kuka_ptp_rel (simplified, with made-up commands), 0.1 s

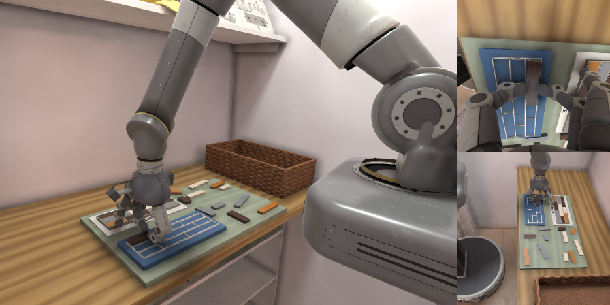R joints -7 43 7 113 -25 24 31, 562 102 43, 8 -2 -100, 99 -13 9, 15, tips 0 -22 159, 30 95 176, 0 16 161, -30 95 176. Torso joints 880. Base. Camera 40 512 441, 55 -79 -27, -81 -59 6

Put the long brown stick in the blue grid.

PTP_REL {A1 -0.02, A2 0.08, A3 -0.03, A4 -0.06, A5 0.00, A6 -0.02, A7 0.01}
GRIP(17.8)
SET_thumb({thumb_x 0.0, thumb_y -1.1, thumb_z 0.0})
SET_middle({middle_x 0.0, middle_y 1.0, middle_z 0.0})
